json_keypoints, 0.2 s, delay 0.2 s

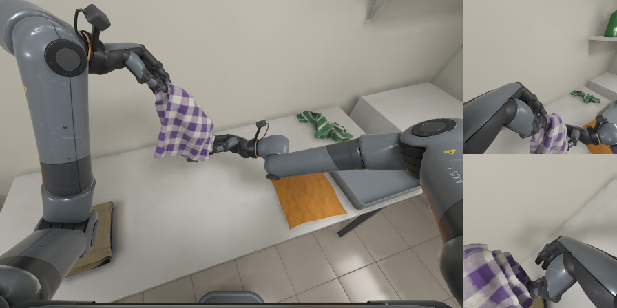R 562 74 1169, -30 95 0, 83 26 -49, 35, tips 17 21 123, 26 73 125, 6 73 124, -15 73 121. L 535 156 1421, 3 -57 -82, -100 -6 1, 0, tips 16 -42 122, 24 -57 125, 6 -58 124, -13 -53 121. Base. Head 0 52. Camera 126 0 1684, 62 0 -78, 0 -100 0
{"right": {"points": [598.0, -40.8, 1169.2, 539.1, 66.5, 1182.9, 584.9, 80.9, 1155.9], "thumb": [16.8, 21.3, 123.3], "index": [25.9, 72.9, 124.6], "middle": [5.6, 72.9, 124.5], "ring": [-14.9, 73.1, 121.1]}, "left": {"points": [531.3, 223.6, 1520.0, 524.6, 155.1, 1421.1, 544.5, 156.2, 1421.0], "thumb": [16.4, -42.2, 121.9], "index": [24.4, -57.4, 124.6], "middle": [5.6, -58.2, 124.2], "ring": [-13.1, -52.6, 121.4]}, "base": [0.0, 0.0, 0.000], "head": [-0.001, 0.902]}

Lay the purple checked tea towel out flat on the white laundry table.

{"right": {"points": [598.5, -33.7, 1169.0, 539.6, 73.5, 1182.8, 585.5, 88.0, 1155.7], "thumb": [16.9, 21.1, 123.3], "index": [25.8, 72.5, 124.5], "middle": [5.6, 72.9, 124.4], "ring": [-15.1, 72.9, 121.2]}, "left": {"points": [531.2, 223.4, 1520.0, 524.4, 155.0, 1421.2, 544.4, 156.1, 1421.1], "thumb": [20.5, -64.5, 111.4], "index": [23.5, -42.1, 118.5], "middle": [5.6, -49.7, 120.3], "ring": [-13.1, -52.5, 121.4]}, "base": [0.1, 0.0, 0.000], "head": [-0.003, 0.902]}
